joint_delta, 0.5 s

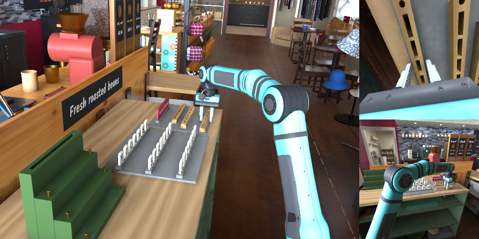R joints 34 23 76 0 81 33, 743 -459 28, 0 0 -100, 92 39 0, 36. Base. Camera -20 912 624, 52 -77 -36, -82 -57 5

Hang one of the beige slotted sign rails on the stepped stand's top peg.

R500500496500505500464 B500500500
